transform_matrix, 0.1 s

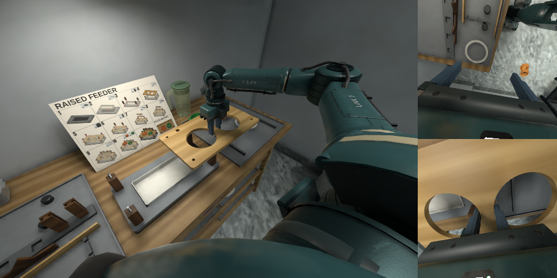R 488 -336 153, -1 -1 -100, 18 -98 1, 29. L 243 410 281, 1 0 -100, -98 -18 -1, 110. Base. Head -34 42. Camera 99 -47 538, 62 -41 -67, -56 -83 0
right matrix: 0.984 0.180 -0.006 0.488 0.180 -0.984 -0.011 -0.336 -0.007 0.010 -1.000 0.153; gripper: 0.029
left matrix: 0.177 -0.984 0.007 0.243 -0.984 -0.177 0.001 0.410 0.000 -0.007 -1.000 0.281; gripper: 0.110
base: 0.000 0.000 0.000
head: -0.590 0.733

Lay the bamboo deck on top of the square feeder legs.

right matrix: 0.983 0.185 -0.004 0.485 0.185 -0.983 -0.006 -0.281 -0.005 0.005 -1.000 0.157; gripper: 0.000
